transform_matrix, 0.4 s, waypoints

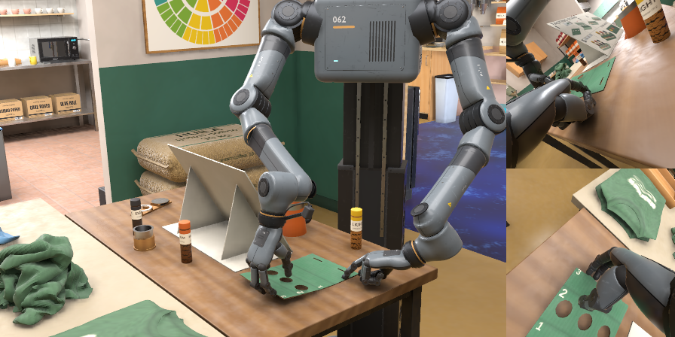R 563 -123 847, -36 22 -91, 77 -48 -42, 44, tips 17 17 124, 26 77 125, 6 77 124, -13 40 67. L 436 68 789, 1 -33 -94, -2 94 -33, 0, tips 35 -77 95, 30 -110 121, 6 -40 65, -13 -37 59. Base. Camera 1749 239 1459, -91 -32 -26, -32 95 -3
right matrix: 0.531 0.767 -0.361 0.563 0.847 -0.484 0.219 -0.123 -0.007 -0.422 -0.907 0.847; gripper: 0.044; thumb: 0.017 0.017 0.124; index: 0.026 0.077 0.125; middle: 0.006 0.077 0.124; ring: -0.013 0.040 0.067
left matrix: -1.000 -0.023 0.009 0.436 -0.025 0.943 -0.331 0.068 -0.001 -0.331 -0.944 0.789; gripper: 0.000; thumb: 0.035 -0.077 0.095; index: 0.030 -0.110 0.121; middle: 0.006 -0.040 0.065; ring: -0.013 -0.037 0.059
base: 0.000 0.000 0.000

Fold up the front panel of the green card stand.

right matrix: 0.531 0.753 -0.389 0.561 0.847 -0.473 0.242 -0.120 -0.002 -0.458 -0.889 0.852; gripper: 0.029; thumb: 0.016 0.017 0.124; middle: 0.006 0.067 0.122; ring: -0.013 0.040 0.066
left matrix: -0.999 -0.040 0.015 0.437 -0.043 0.964 -0.261 0.074 -0.004 -0.262 -0.965 0.773; thumb: 0.035 -0.077 0.094; index: 0.027 -0.082 0.126; middle: 0.006 -0.040 0.066
base: 0.000 0.000 0.001
